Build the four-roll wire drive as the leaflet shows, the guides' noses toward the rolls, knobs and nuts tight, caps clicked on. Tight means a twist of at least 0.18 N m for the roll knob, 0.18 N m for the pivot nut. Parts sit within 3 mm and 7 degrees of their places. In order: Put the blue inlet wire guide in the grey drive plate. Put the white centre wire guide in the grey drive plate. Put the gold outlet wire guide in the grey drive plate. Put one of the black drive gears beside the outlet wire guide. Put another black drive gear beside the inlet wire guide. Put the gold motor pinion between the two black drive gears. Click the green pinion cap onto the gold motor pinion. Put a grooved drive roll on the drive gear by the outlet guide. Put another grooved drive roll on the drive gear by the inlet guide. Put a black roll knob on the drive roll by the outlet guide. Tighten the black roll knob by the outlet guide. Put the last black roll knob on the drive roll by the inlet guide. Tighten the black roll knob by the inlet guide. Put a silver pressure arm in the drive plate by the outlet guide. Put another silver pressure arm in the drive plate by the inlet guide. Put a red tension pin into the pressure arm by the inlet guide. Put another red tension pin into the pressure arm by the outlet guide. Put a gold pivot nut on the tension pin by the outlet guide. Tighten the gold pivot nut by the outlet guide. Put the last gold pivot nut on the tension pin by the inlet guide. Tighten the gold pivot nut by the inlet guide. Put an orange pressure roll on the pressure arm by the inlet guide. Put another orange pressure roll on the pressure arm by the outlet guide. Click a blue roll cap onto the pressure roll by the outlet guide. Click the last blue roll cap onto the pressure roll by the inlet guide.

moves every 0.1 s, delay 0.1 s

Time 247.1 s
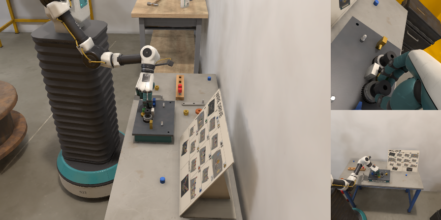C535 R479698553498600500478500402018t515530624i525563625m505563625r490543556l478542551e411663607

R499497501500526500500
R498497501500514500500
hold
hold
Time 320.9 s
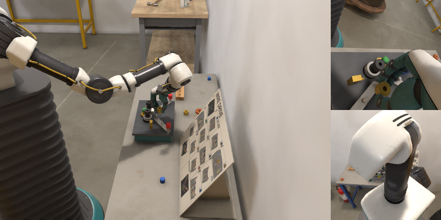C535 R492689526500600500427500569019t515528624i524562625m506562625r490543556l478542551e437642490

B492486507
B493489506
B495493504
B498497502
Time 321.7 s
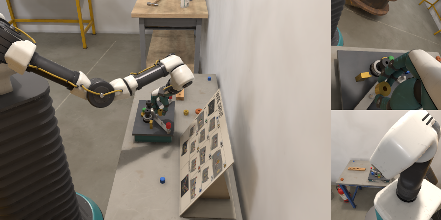C535 R493689522500600500425500567019t515528624i524562625m506562625r490543556l478542551e438642484

hold
R501505502500505500500
R503513506500509500500
R503517507500508500500
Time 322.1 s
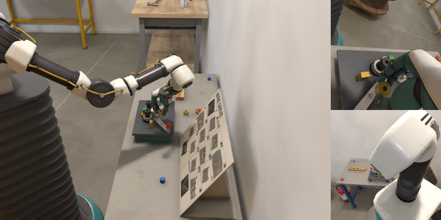C535 R493690522500600500427500568019t515528624i524562625m506562625r490543556l478542551e438642484

R501515505500505500500
R500508502
hold
hold
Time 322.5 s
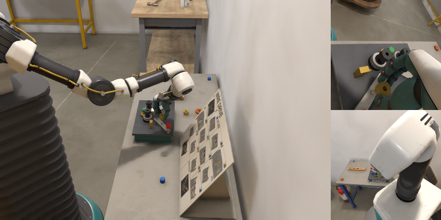C535 R494697524499600500433500574019t515528624i524562625m506562625r490543556l478542551e438641487

hold
hold
R498498500
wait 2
R497499500
R496501501
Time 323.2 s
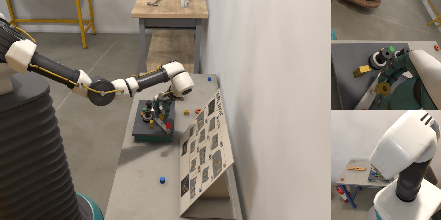C535 R495697524500600500433500574019t515528624i524562625m506562625r490543556l478542551e438641486

R496502502
R497503502
R498504501
R498504501
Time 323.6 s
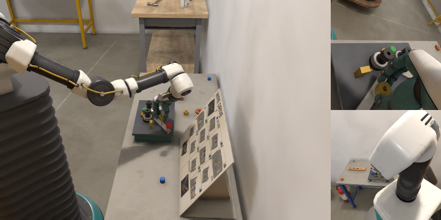C535 R494699525500600500433500574019t515528624i524562625m506562625r490543556l478542551e438642487

R498504501
R498504500
R498504500
R498504500
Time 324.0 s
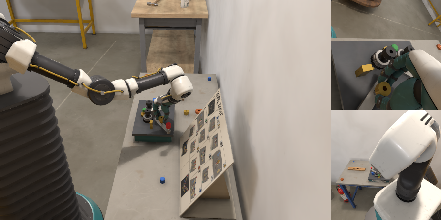C535 R494701525500600500433500574019t515528624i524562625m506562625r490543556l478542551e438641488

R498504500
R498503500
Rt501514496i498493498m500495498r500501500
hold
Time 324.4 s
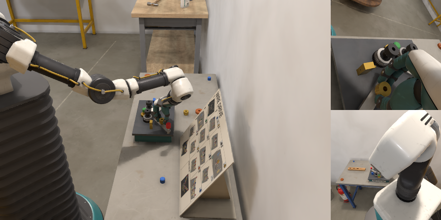C535 R494703525500600500433500574019t515528624i524561625m506562625r490543556l478542551e438640489

hold
R498500500500506500500t502515496
R498500500500513500500t502516496m500494498
R499500500500526499500
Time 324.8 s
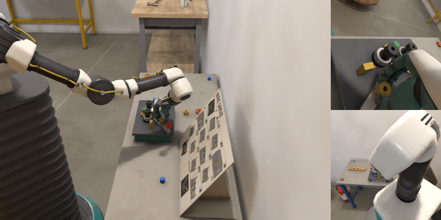C535 R494703525500600500437500577018t515528624i523561625m506562625r490543556l478542551e438641488

R499500500500537499500i499492498
R499499500501544500500
R499500500501549500500
R499500500500552500500
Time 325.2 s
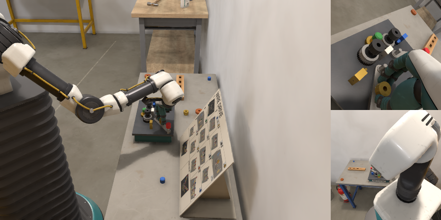C535 R494703525500600500482500598018t515529624i524561626m506562625r490543556l478542551e430652474

R499500500500553500500
R499500500501553500500
R500500500501554499500
R500500500500555499500
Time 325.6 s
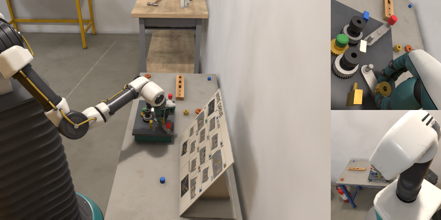C535 R494703525499600501551500586018t515529624i524561626m506562625r490543556l478542551e416662464

R500500500499556500500
R500500499499558500500
R500500499499561500500
R500500499499563500500
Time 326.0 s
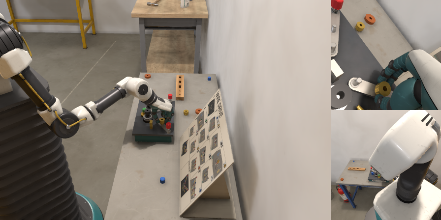C535 R494703525499600501597500525018t515529624i524561626m506562625r490543556l478542551e404668475

R499500498499561500500
R499499499499542499500
R499499499498520499500
hold
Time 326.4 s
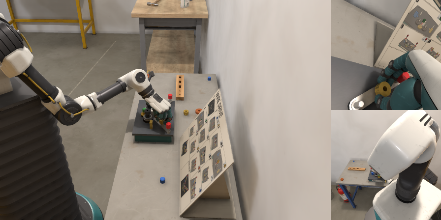C535 R495703525500600502592501461018t515528624i524561626m506562625r490543556l478542551e403667493

hold
R498499498500498500500t502513496i498494498m500496498
R498499499500496500500t501505499i499498499m500498499
R498498499500493500500t500499500i500501500m500501500
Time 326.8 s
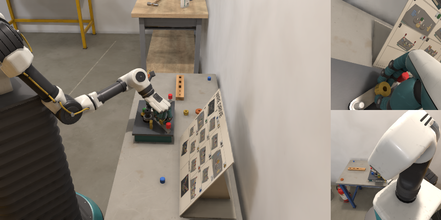C535 R495703525500600501591500458018t515528624i524561626m506562625r490543556l478542551e403666494

R498498499500488500500t499497500i500503500m500503500
R498498499500470500500t499495500i500504500m500505500
R498498499500451500500i500507500m500506500r500500503l500500502
R498497499500441500500t500499500m500504500r500498506l501498505
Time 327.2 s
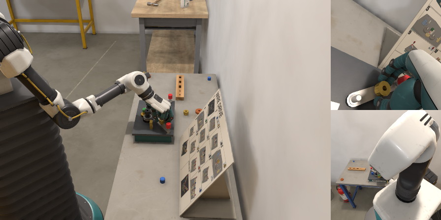C535 R494703524500600500599500486027t515524624i524565626m506566625r490543556l478542551e402668489

R499497500501440500500t500501500i500503500r500499503l500499503
R500497501501442500500t500502500i500500499r500498505l501498505
R499498501501444500500r500499504
R499497501502444500500r500499504
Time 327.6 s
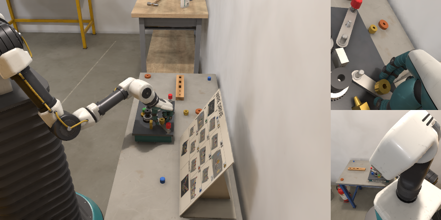C535 R494703524499600499584501555030t515524624i524569626m506569625r490541561l478540556e407667470

R499497501502445500500l500500502
R500496501501446500500r500500502
R500497501501446500500
R500497501501447501500
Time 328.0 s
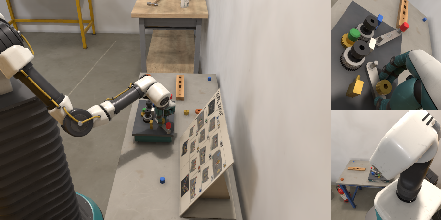C535 R494703524500600499524501597030t515525624i524569625m506569625r490540565l479539559e420659465

R499496501501452501500
R498496501501459501500
R498497500500464500500
R498497500500467500500
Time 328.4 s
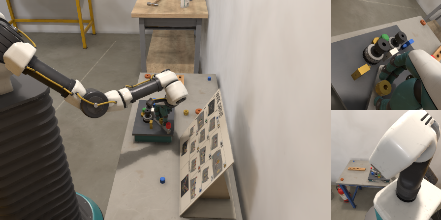C535 R494703524499600500459500591030t515525624i524569625m506569625r490541566l478539559e433649478

R498497501500478500500
hold
hold
R498497499500500500500
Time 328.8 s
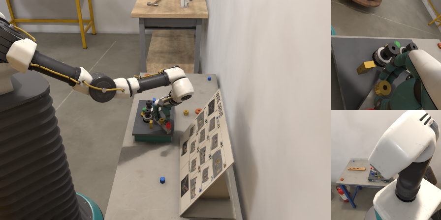C535 R494703525499600500433500574029t515525624i524569625m506569625r490541566l478539559e439639489

hold
hold
R498498500500502500500t500505500i500496500m500495500
R498498500500504500500
